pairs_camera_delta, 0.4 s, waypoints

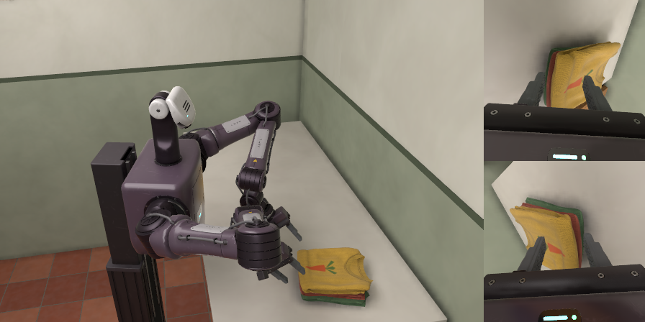R 158 352 1355, 66 60 45, -75 52 40, 56. L 167 276 1488, 65 73 23, 76 -57 -32, 56. Base. Camera 1087, -2 -87 -49

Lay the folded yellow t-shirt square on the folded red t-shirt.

R: position x=+1 y=-19 z=-15 rotation rx=+0.3 ry=-3.7 rz=+5.4 grip=+4 | L: position x=+1 y=-23 z=-8 rotation rx=+0.3 ry=-3.0 rz=+6.3 grip=+4 | base forward=+0 left=+0 turn_left=+0.0
